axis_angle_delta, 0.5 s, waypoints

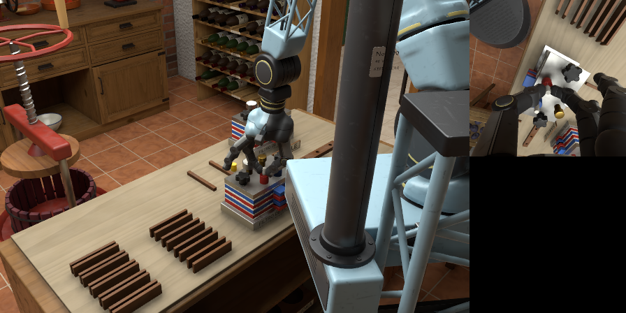R 484 216 167, 6 7 -100, 48 87 9, 5, tips 0 -15 174, 30 94 176, 0 13 176, -30 98 175. Base. Camera -529 393 810, 86 -8 -51, -10 -99 -1

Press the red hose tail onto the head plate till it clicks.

position: 0.0 0.0 -1.3; rotation: -0.69 0.72 -0.05 0.6; gripper: 0.0; thumb: 0.0 1.6 -0.6; index: 0.0 0.0 0.1; middle: 0.0 -2.5 -1.1; ring: 0.0 0.0 0.0
